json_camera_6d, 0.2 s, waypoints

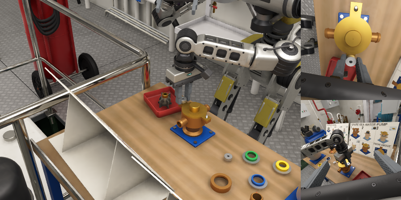R 86 -307 1160, -18 79 -59, -98 -10 17, 110. L 107 -5 1130, 1 80 59, -84 33 -43, 25. Base. Camera 777, -1 -81 -59
{"right": {"position": [0.086, -0.307, 1.160], "rotation": [-0.074, -0.604, -0.793, -0.981, -0.101, 0.168], "gripper": 0.110}, "left": {"position": [0.107, -0.005, 1.130], "rotation": [0.539, 0.496, -0.681, -0.842, 0.326, -0.429], "gripper": 0.025}, "base": [0.000, 0.000, 0.000]}

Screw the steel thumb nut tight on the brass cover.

{"right": {"position": [0.085, -0.307, 1.160], "rotation": [-0.074, -0.604, -0.793, -0.981, -0.101, 0.168], "gripper": 0.110}, "left": {"position": [0.107, -0.005, 1.130], "rotation": [-0.274, 0.572, -0.773, -0.962, -0.153, 0.228], "gripper": 0.000}, "base": [0.000, 0.000, 0.000]}
